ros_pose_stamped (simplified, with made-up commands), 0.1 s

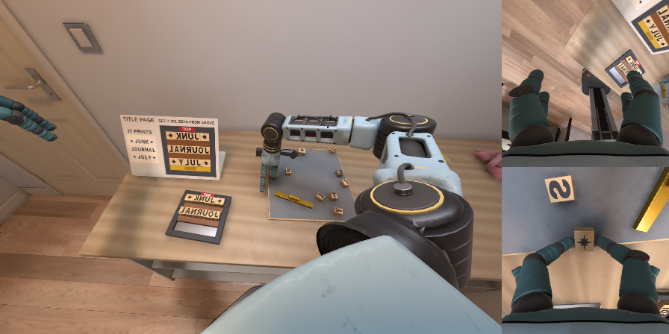R 434 -366 34, 0 0 -100, -72 70 0, 32, tips 19 -24 131, 19 24 131, -19 94 114, -19 -94 114. L 564 169 382, 0 0 -100, 0 -100 0, 112, tips 19 66 131, 19 -66 131, -19 -66 131, -19 66 131. Base. Head -36 50. Camera 116 -47 601, 52 -38 -77, -59 -81 0
right_pose: {position: {x: 0.4340, y: -0.3661, z: 0.0344}, orientation: {x: 0.390, y: -0.921, z: 0.000, w: 0.000}}
right_gripper: {position: 0.0320}
right_thumb: {thumb_x: 0.0186, thumb_y: -0.0240, thumb_z: 0.1313}
right_index: {index_x: 0.0186, index_y: 0.0242, index_z: 0.1315}
right_middle: {middle_x: -0.0186, middle_y: 0.0940, middle_z: 0.1135}
right_ring: {ring_x: -0.0186, ring_y: -0.0940, ring_z: 0.1135}
left_pose: {position: {x: 0.5636, y: 0.1687, z: 0.3817}, orientation: {x: -1.000, y: 0.000, z: 0.001, w: 0.001}}
left_gripper: {position: 0.1117}
left_thumb: {thumb_x: 0.0186, thumb_y: 0.0661, thumb_z: 0.1310}
left_index: {index_x: 0.0186, index_y: -0.0661, index_z: 0.1310}
left_middle: {middle_x: -0.0186, middle_y: -0.0661, middle_z: 0.1310}
left_ring: {ring_x: -0.0186, ring_y: 0.0661, ring_z: 0.1310}
base: {forward: 0.0000, left: 0.0000, turn_left: 0.000}
head: {pan: -0.629, tilt: 0.873}

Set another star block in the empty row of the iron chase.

right_pose: {position: {x: 0.4341, y: -0.3661, z: 0.0343}, orientation: {x: 0.390, y: -0.921, z: 0.000, w: 0.000}}
right_gripper: {position: 0.0234}
right_thumb: {thumb_x: 0.0186, thumb_y: -0.0180, thumb_z: 0.1313}
right_index: {index_x: 0.0186, index_y: 0.0182, index_z: 0.1315}
right_middle: {middle_x: -0.0186, middle_y: 0.0942, middle_z: 0.1133}
right_ring: {ring_x: -0.0186, ring_y: -0.0942, ring_z: 0.1133}
left_pose: {position: {x: 0.5637, y: 0.1686, z: 0.3816}, orientation: {x: -1.000, y: 0.000, z: 0.000, w: 0.000}}
base: {forward: 0.0000, left: -0.0001, turn_left: 0.001}
